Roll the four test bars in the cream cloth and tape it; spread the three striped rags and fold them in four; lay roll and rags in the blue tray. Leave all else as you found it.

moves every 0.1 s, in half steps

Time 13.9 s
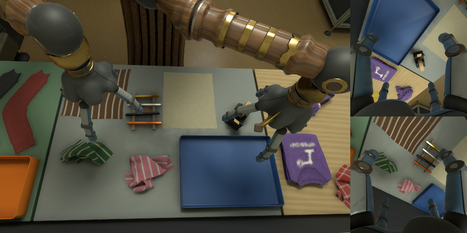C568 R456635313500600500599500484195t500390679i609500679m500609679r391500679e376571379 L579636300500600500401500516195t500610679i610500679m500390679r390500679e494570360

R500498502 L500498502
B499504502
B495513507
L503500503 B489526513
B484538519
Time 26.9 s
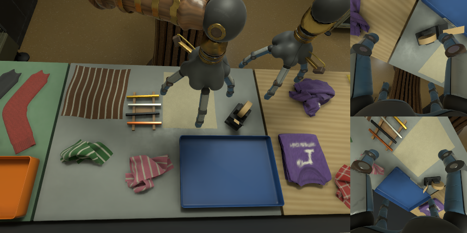C568 R529635326500600500600500501195t500390679i609500679m500609679r391500679e439571378 L604647358500600500475500403195t500610679i610500679m500390679r390500679e673568436

R498498504e502506494 Le501506492
Re501512492 Le504512491
Re501514492 Le503518493
R497496501e500514489 Le503520493
Re500518489 Le504522491
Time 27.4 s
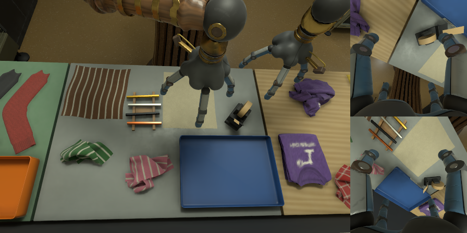C568 R529635326500600500600500501195t500390679i609500679m500609679r391500679e438574377 L604647358499600500475500403195t500610679i610500679m500390679r390500679e674571436

Re500520489 Le504524491
Re501522487 Le504526491
Re501524487 L499496502e505530489
Re502526486 Le504532486
Re502526486 Le504534486
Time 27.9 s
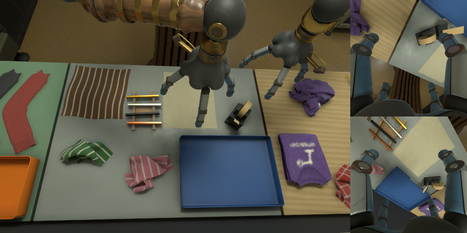C568 R529635326500600500600500501195t500390679i609500679m500609679r391500679e438581374 L605647358499600500475500403195t500610679i610500679m500390679r390500679e676579434

R497498501e502526486 Le504534486
Re502526484 Le504532484
Re502526484 Le504532484
Re504526484 Le502534484
Re504526484 Le502534484
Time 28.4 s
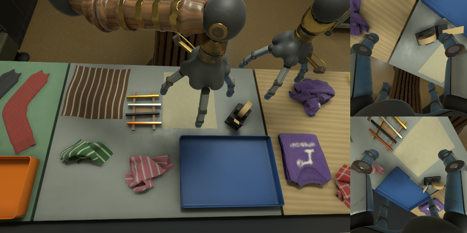C568 R529634326500600500600500501195t500390679i609500679m500609679r391500679e438588371 L605647358499600500475500403195t500610679i610500679m500390679r390500679e677588432

Re504526484 Le503532482
Re504524484 Le503532482
Re504522484 Le501532481
Re504522484 L497500503e501532481
Re504522486 Le501528481
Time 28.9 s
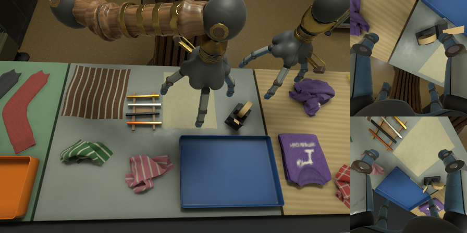C568 R529635326500600500600500501195t500390679i609500679m500609679r391500679e438595367 L604647358499600500475500403195t500610679i610500679m500390679r390500679e679596429

R497500503e505518487 Le501524483
Re505514489 Le500520485
Re504512491 L499500502e499516487
Re503510493 Le501512487
R499500502
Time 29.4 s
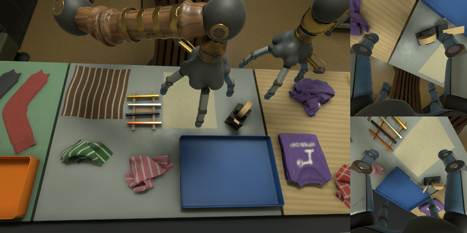C568 R529635326500600500600500501195t500390679i609500679m500609679r391500679e439600365 L605647358499600500475500403195t500610679i610500679m500390679r390500679e679602426

L497500501
hold
hold
R497500503
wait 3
Ri505500498r495500498
Ri517500492r483500492
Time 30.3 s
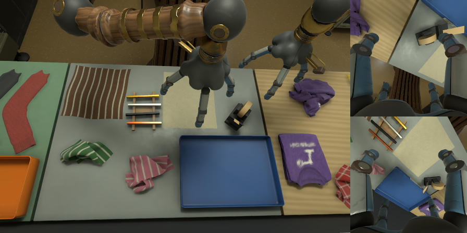C568 R529635326500600500600500501195t500390679i610500679m500609679r390500679e439600364 L604647358500600500475500403195t500610679i610500679m500390679r390500679e679602426

Ri520500490r480500490
Ri524500486r476500486
Ri518500488r482500488
Ri512500491r488500491
Ri508500494r492500494
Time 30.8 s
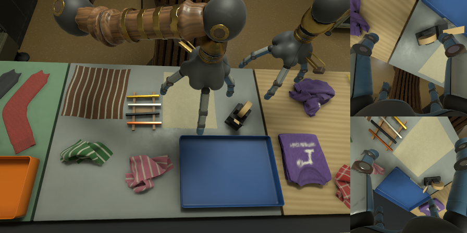C568 R529635326500600500600500501195t500390679i640500662m500609679r360500662e439600364 L604647358500600500475500403195t500610679i610500679m500390679r390500679e679602426

hold
R497500503i504500497r496500497
R486510507e483496499
R475520513e461486501
R461530521498498499500e441474506
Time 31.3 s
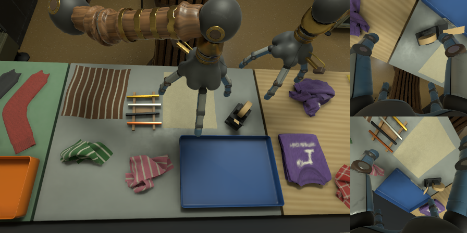C568 R527637327500600500600500501195t500390679i646500658m500609679r354500658e435599365 L605647358499600500475500403195t500610679i610500679m500390679r390500679e679603426

R453538524e431466510
R445546529498498499500e422454511
R439552533e421458519
R433556535500498500500e430490538
R431560536500498500500e438516555
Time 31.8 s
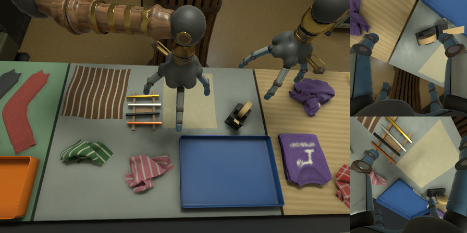C568 R514649334500600498600500503195t500390679i646500658m500609679r354500658e414591371 L604647358499600500475500403195t500610679i610500679m500390679r390500679e679602426

R431562536500498500500
R429562536498498499500
R430562538498498499500
R433560537497498501500
R436556534499498502500
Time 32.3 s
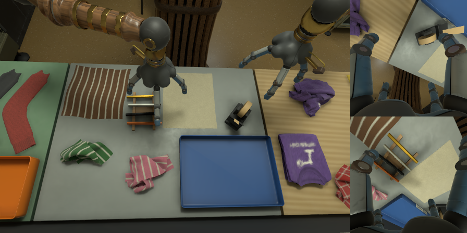C568 R493668344500600496600500505195t500390679i646500658m500609679r354500658e398596390 L604647358499600500475500403195t500610679i610500679m500390679r390500679e679602426

R439552531500498500500
R445546529500498500500e468516562
R453540526497498501500e475516555
R463532521
R472524515
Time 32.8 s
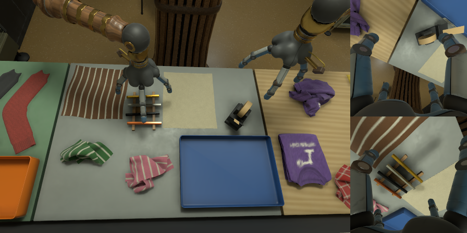C568 R480680351500600495600500507195t500390679i646500658m500609679r354500658e389599405 L604647358500600500475500403195t500610679i610500679m500390679r390500679e679603426

R485512509
R496504505
hold
R499498502
hold
hold
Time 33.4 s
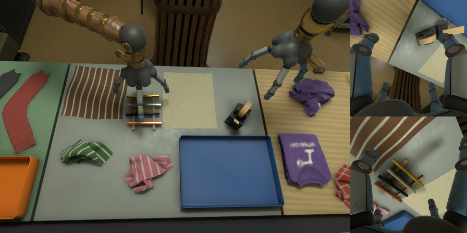C568 R478682352500600495600500507195t500390679i646500658m500609679r354500658e388599407 L604647358500600500475500403195t500610679i610500679m500390679r390500679e679602426

hold
R501498503
hold
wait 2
R498508504t500505500m500495500
R498520504t500511500m500490500
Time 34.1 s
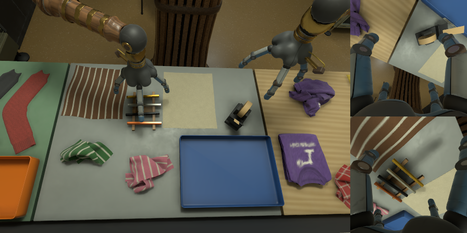C568 R478683352500600495600501507195t500392679i646500658m500608679r354500658e388599407 L604647358500600500475500403195t500610679i610500679m500390679r390500679e679602426

R499528502502498501500t500512500m500489500
R499532502t500509500m500490500
R499536502t500505500m500496500
R500534504501500498500t500500501m500501500
R498528504t500501501i498500502m500490501r502500502
